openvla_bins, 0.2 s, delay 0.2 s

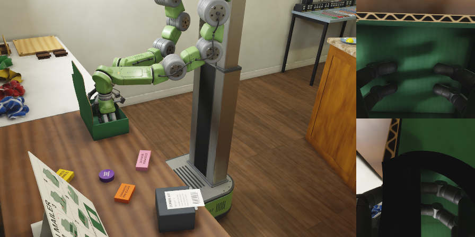R -427 -52 1600, -60 79 10, 46 45 -76, 7, tips 18 -12 127, 18 10 125, -18 9 128, -18 -12 129. L -326 39 1511, -4 87 50, 46 46 -76, 50, tips 18 33 132, 18 -33 132, -18 -35 132, -18 35 132. Base. Camera 800, 3 -87 -50

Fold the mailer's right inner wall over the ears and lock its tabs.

128 128 128 128 128 128 0 128 128 128 128 129 129 128 128 128 128 129 127 128 128 128 128 128 128 125 129 128 128 128 128 128 128 130 128 128 126 128 128 128 128
